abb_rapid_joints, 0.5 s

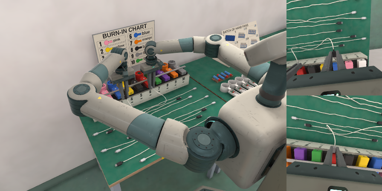R joints 97 4 -100 62 -79 84 -124, 718 29 927, 1 2 -100, -1 100 2, 13. L joints 100 38 -95 90 -82 92 -128, 660 239 972, -1 0 -100, -1 100 0, 16. Torso joints 650. Base. Camera -162 535 1657, 70 -35 -62, -49 -87 -5
T_ROB_R: MoveAbsJ [97.1,4.2,-99.9,61.6,-79.1,83.8,-124.1], vmax, fine, tool0;
T_ROB_R: g_MoveTo 12.8;
T_ROB_L: MoveAbsJ [99.8,38.4,-94.9,90.3,-82.2,91.5,-127.7], vmax, fine, tool0;
T_ROB_L: g_MoveTo 16.0;
Set_torso [650.1];
Set_base [0.0,0.0,0.0];

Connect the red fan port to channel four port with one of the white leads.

T_ROB_R: MoveAbsJ [98.8,4.8,-98.9,62.8,-77.5,85.6,-123.5], vmax, fine, tool0;
T_ROB_R: g_MoveTo 25.0;
T_ROB_L: MoveAbsJ [99.8,38.4,-95.0,90.2,-82.2,91.5,-127.8], vmax, fine, tool0;
T_ROB_L: g_MoveTo 0.0;
Set_base [-0.5,0.0,0.0];
